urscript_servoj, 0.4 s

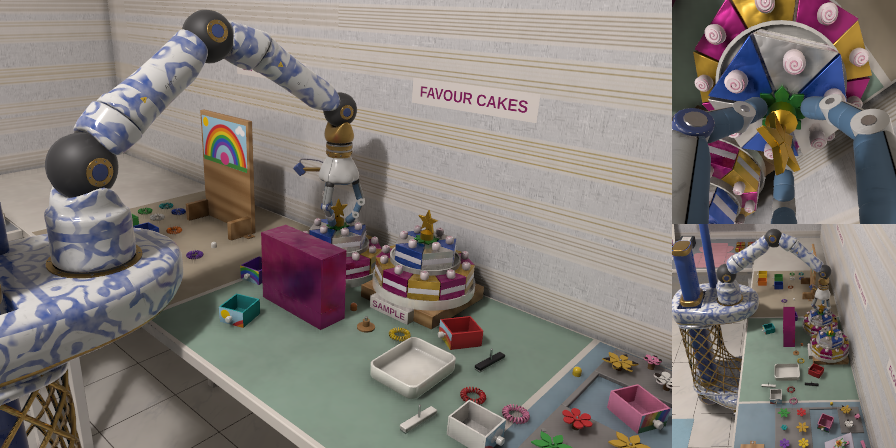R joints -7 48 -22 80 20 55 -34, 606 -68 909, 0 0 -100, 97 24 0, 34, tips 0 -25 147, 22 12 147, -22 13 147. Torso joints 557. Base. Camera -321 -969 1391, 67 65 -36, 70 -71 2
servoj([-0.1219, 0.8430, -0.3918, 1.4015, 0.3496, 0.9651, -0.5956])
rq_move(194)
set_thumb([0.000, -0.025, 0.147])
set_index([0.022, 0.012, 0.147])
set_middle([-0.022, 0.013, 0.147])
set_torso([0.557])
set_base([0.000, 0.000, 0.0000])

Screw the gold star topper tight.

servoj([-0.0087, 0.8196, -0.2083, 1.4043, 0.1861, 0.9336, -1.3389])
rq_move(195)
set_index([0.021, 0.013, 0.147])
set_middle([-0.021, 0.012, 0.147])
set_base([0.000, 0.000, -0.0001])
